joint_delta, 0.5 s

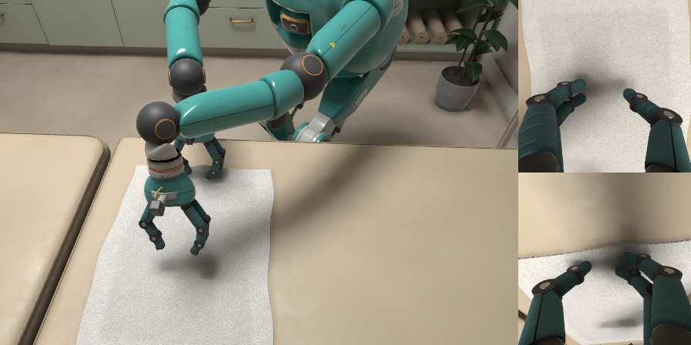R joints 125 6 -78 38 86 -76 -73, 609 172 669, 10 13 -99, -66 75 3, 38, tips 0 -28 145, 12 33 146, -12 23 146. L joints 110 41 -42 35 -139 89 -37, 772 338 719, 22 31 -92, 67 -74 -9, 53, tips 0 36 146, 12 -35 147, -12 -35 147. Torso joints 248. Camera 938 759 1379, -44 -51 -74, -75 67 -1

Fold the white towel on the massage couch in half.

R497498498497498502500490t500507500i500500501m500492500 L501499500496500498499501t500500500i500500500m500500500
